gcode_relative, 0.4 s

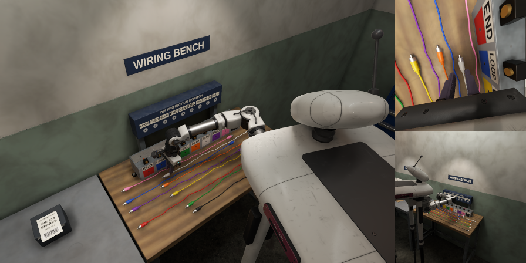R 618 370 917, 5 15 -99, 92 37 11, 23. Base. Camera -212 439 1872, 73 -19 -65, -26 -97 -1

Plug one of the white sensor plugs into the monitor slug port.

G91 G1 X5.3 Y8.1 Z-28.7 A0.8 B-1.2 C-0.5 S22.8
